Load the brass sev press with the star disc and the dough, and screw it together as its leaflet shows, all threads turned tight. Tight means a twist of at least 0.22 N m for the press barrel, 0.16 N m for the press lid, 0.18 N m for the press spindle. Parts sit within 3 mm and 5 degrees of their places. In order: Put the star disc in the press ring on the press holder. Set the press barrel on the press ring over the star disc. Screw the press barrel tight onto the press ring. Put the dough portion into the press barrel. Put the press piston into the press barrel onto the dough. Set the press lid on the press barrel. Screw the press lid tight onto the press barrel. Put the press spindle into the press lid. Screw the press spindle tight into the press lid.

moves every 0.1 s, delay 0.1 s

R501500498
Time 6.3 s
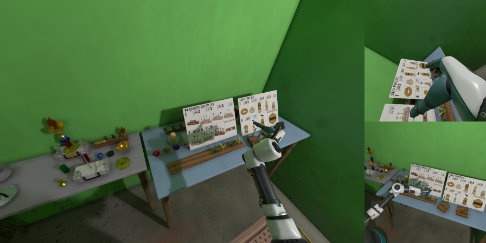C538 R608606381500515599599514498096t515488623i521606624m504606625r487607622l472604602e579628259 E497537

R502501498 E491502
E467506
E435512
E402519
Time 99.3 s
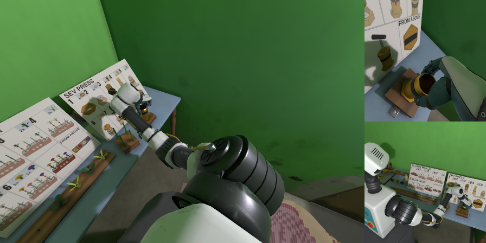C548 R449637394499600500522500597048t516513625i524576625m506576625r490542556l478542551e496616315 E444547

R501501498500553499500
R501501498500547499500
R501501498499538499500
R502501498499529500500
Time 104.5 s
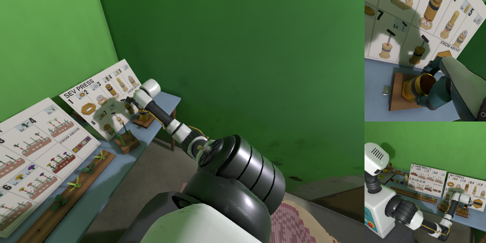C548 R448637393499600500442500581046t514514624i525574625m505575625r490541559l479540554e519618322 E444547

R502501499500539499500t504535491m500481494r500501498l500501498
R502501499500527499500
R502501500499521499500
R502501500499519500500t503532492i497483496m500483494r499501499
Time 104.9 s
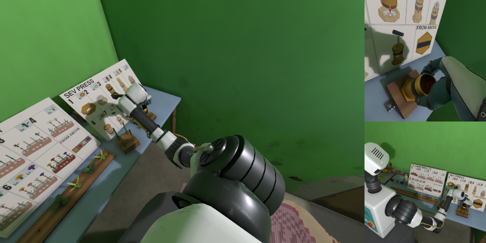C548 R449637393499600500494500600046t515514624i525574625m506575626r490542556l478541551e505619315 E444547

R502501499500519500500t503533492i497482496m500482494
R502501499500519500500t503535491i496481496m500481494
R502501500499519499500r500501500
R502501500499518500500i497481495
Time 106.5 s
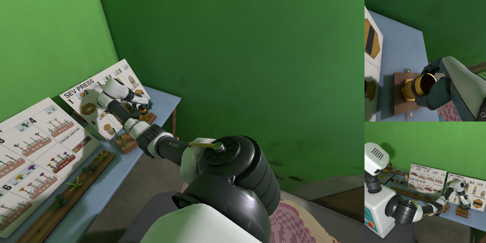C548 R449637393500600500584500553046t514514624i525574625m506575626r490543556l478542551e481602319 E444547

R502501499500519501500
R502501498499518501500
R503501498499512500500
hold
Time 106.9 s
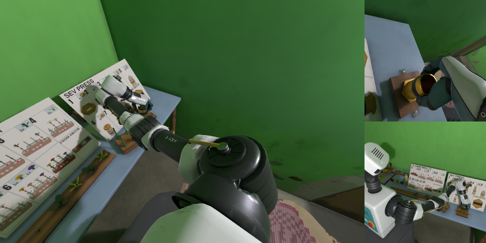C548 R449637393500600500595500531046t511515624i525574625m506576626r490543556l478542551e476594322 E444547

Rt509535491m499480493
R503501498499501501500
Rt511535491
hold
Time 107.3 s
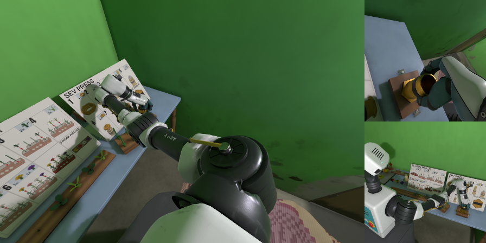C548 R449637393501600500596499527046t511514624i525574625m506576626r490543556l478542551e475592323 E444547

R503500499500500500500
hold
hold
hold
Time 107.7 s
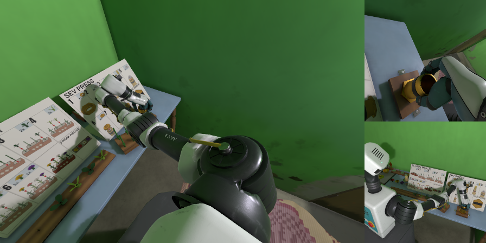C548 R449637393501600500596499528046t512514624i525574625m506576626r490543556l478542551e475592323 E444547

R503501498t507522497i498489498m500488497
R502501498500500501500t501504500i500498500m500498500
R502501498499494501500t500498500i500502500m500502500
R502502499499486501500t500497500i500504500m500504500
R502502499500474500500t500494500i499508500m500507500r500499501l500499501
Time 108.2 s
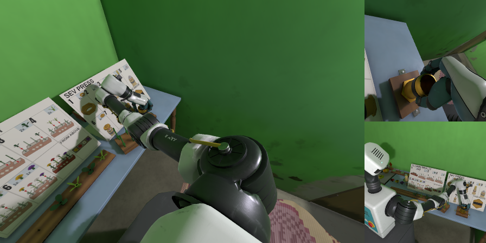C548 R449637393500600500595500531049t512512625i526575626m507577626r490543556l478542551e476594322 E444547

R502501499500464500500t501495499i498508499m500508499r500500503
R502501500500458500500t502498500i499505500m500504499r500499504l501498505
R503501501500458501500t502501500m500500499r500497505l501499504
R502502501500458501500t502502500r500498506l501498504
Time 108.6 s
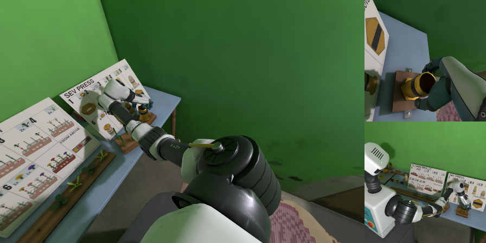C548 R449637393500600499572500570062t513507624i524584625m507585625r490543559l478540553e485608317 E444547

R501501500500459500500t501502500i499499500l500500504
R501501500501464500500r500501503
R502501500501471501500r500500502l501500502
R502501500500483501500l501500501
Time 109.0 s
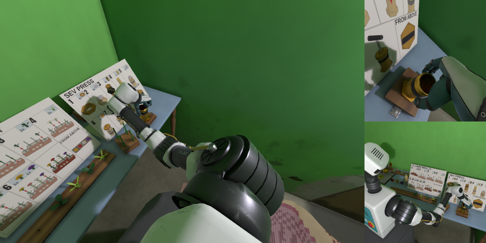C548 R449637393500600499529500596060t515509624i524584625m507584625r490540564l478539558e497617314 E444547

hold
R501501500500499500500
hold
hold
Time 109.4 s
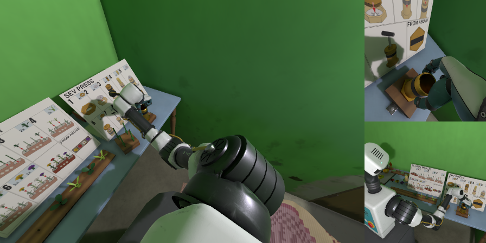C548 R449637393500600500508500600059t515510624i523583625m507584625r490540566l479539559e501618315 E444547

R503501501t500505500i500495500m500495500
hold
R502501501500501500500t500505500i500495500m500495500
Rt500499500i500495500m500495500
